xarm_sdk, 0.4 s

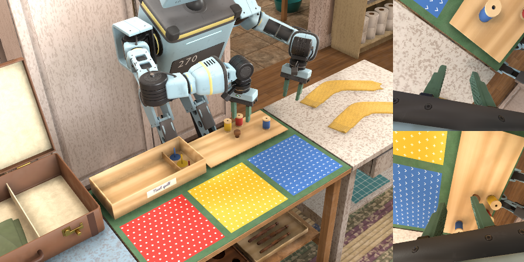R 470 -66 960, 0 1 -100, -91 -42 0, 45. L 424 237 904, 4 -22 -97, -93 -37 5, 45. Base. Camera 1655 -1046 2047, -67 44 -60, 58 81 -5
right.set_servo_cartesian([469.6, -65.8, 959.6, -179.9, 0.3, -65.3])
right.set_gripper_position(345)
left.set_servo_cartesian([424.2, 237.4, 904.0, 177.2, -12.7, -67.5])
left.set_gripper_position(345)
base.move(0.0, 0.0, 0.0)

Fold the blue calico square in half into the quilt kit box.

right.set_servo_cartesian([509.8, -68.6, 922.6, -180.0, 0.2, -80.3])
left.set_servo_cartesian([491.5, 179.2, 897.4, 179.4, -4.8, -81.9])
base.move(-0.1, -0.1, 0.0)
